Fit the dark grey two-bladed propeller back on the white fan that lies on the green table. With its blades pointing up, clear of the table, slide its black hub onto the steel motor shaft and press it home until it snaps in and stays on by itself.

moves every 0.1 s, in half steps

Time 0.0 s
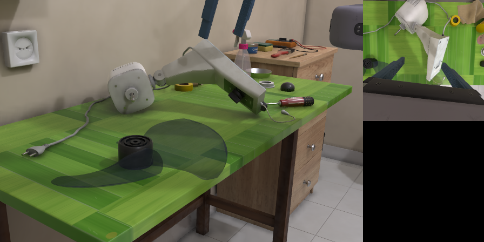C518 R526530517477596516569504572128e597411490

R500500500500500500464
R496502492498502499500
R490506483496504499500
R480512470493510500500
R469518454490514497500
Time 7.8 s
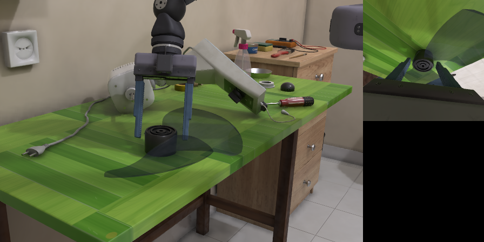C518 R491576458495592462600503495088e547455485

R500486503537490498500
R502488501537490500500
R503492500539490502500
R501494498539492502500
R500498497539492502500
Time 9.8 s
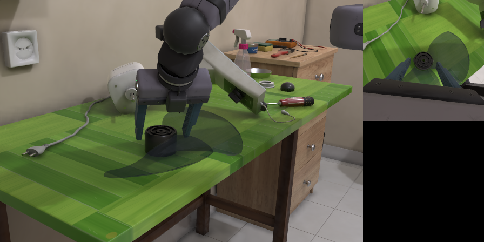C518 R492574457484580557597502523088e554468446

hold
R499508504
R497516508503500500500
R497516508
R498514506
R499506504
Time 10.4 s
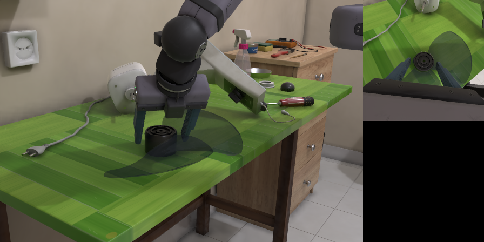C518 R491577458484580558597502523088e553472447

hold
R500500500
R500500500500500500460
R500500500500502500460
R500500500500502500460
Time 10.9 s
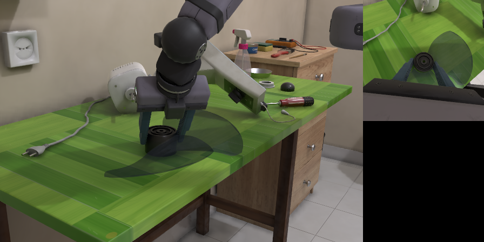C518 R491577459485580559597502523067e553472447

R500500500500500500490
R500500500500498500490
R500500500500500500490
hold
hold
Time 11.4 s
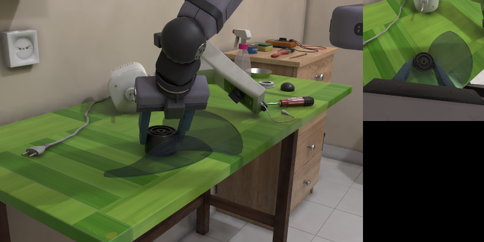C518 R491577459485580559597502523068e553472447

hold
hold
R500484500
R500466500
R500446500
R502440501
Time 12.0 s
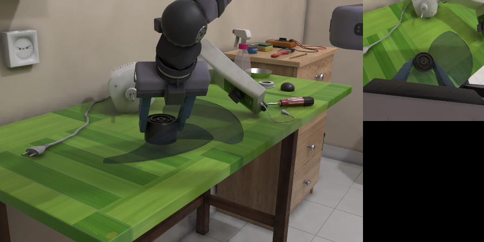C518 R491569459484580558597502523068e554466447

R500448500
R500462500
R500480500501500498500
hold
hold
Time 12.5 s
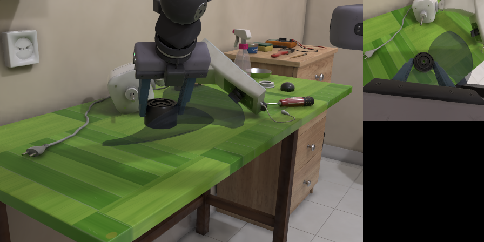C518 R491562459485580559597502523068e555460448

R500498500501498498500
R500494503502494494500
R498490506504490491500
R497486508508488489500
R497482510512484484500
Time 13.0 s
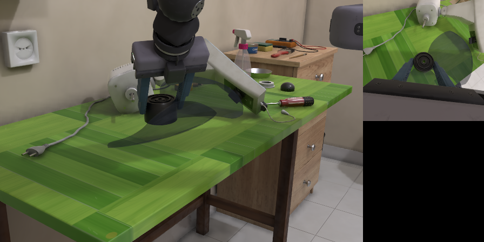C518 R491560460486578561595493531068e555461448

R496478512513480480500
R494476515514476478500
R492476517517476478500
R492476517517476478500
R491478516515474476500
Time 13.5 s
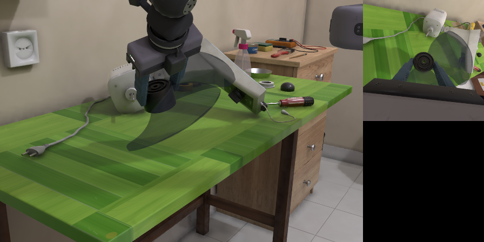C518 R489554464487572568584471546068e554463448

R491480516515474476500
R492482517518476476500
R491484516518476476500
R489486514515476476500
R491488516515476476500
